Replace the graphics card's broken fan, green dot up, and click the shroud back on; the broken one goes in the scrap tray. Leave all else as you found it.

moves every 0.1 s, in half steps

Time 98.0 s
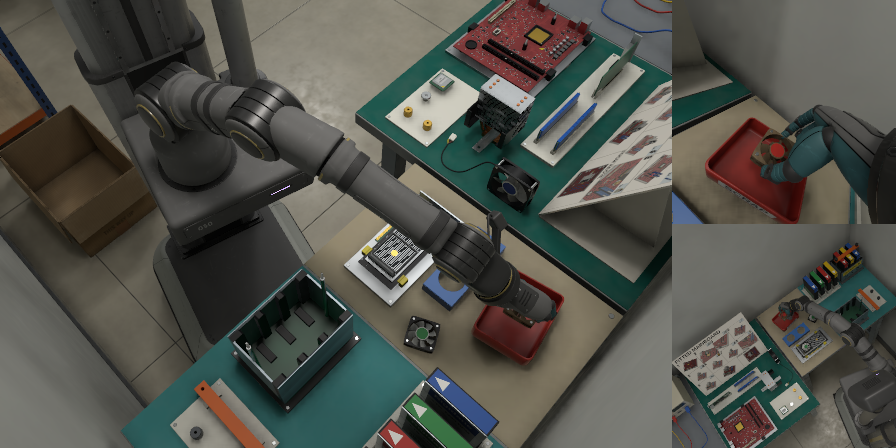C561 R567715334517595525581501442031t512509604i512566605m506538553e471653377

hold
hold
hold
R498506500
R498516502
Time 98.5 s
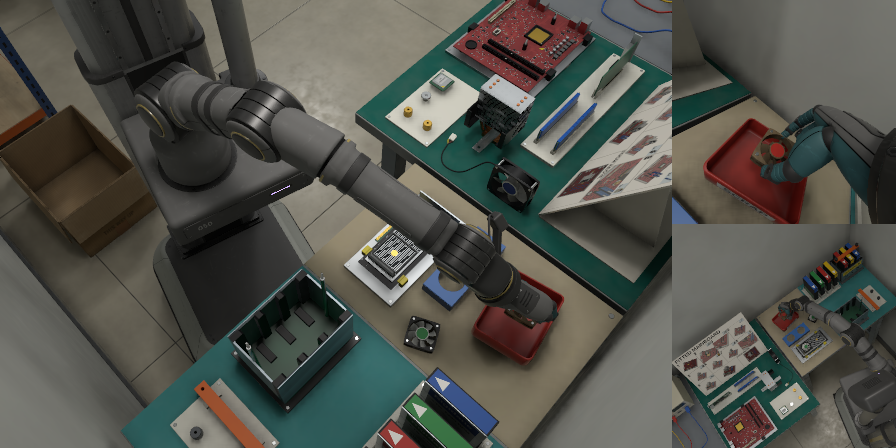C561 R567715334517595525581500442031t512509604i512566605m506538553e472654377

R498534502
R497548504
R496554501498498500500
R496552501
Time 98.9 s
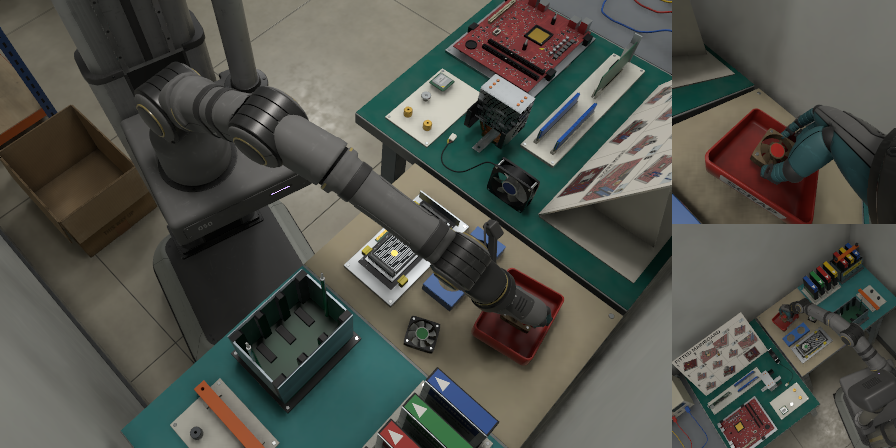C561 R567722334517595524582500442031t512509604i512566605m506538553e472655376

R496538501
R498526500500500500500
R498514500
hold
